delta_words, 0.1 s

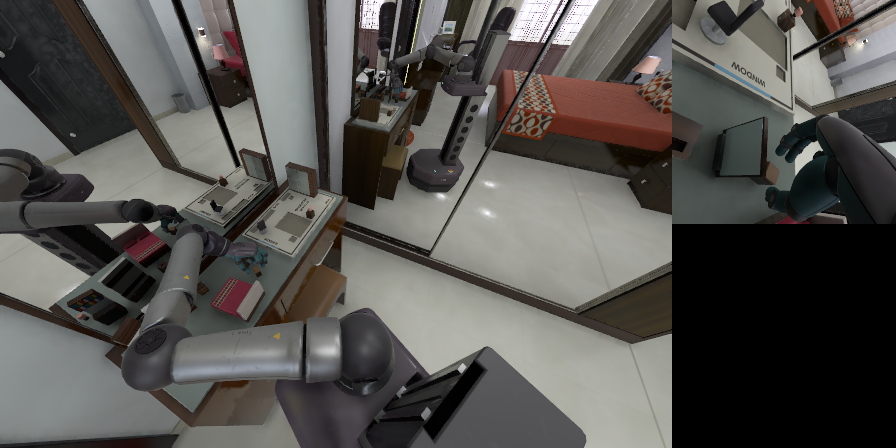R -294 713 427, 20 94 -27, 82 -1 58, 37, tips 15 21 124, 23 73 125, 6 73 125, -10 40 66, -22 39 60. Base. Head -38 48. Camera 775, 0 75 67, 100 0 0

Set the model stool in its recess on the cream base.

R down 14 tipaway 0 close 6t500505500i500496500m500495500r500500500l500500500 B500500500 E500500
